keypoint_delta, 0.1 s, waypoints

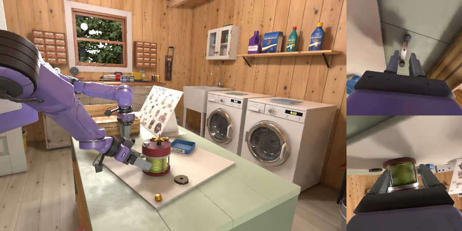R -102 343 681, 70 56 44, -53 0 85, 79. L -228 338 934, 0 100 0, -59 0 81, 30. Base. Camera 394, 1 23 97, 100 -4 0

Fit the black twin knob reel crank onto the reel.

R500500500495499507505499492 L500538501 B500500500
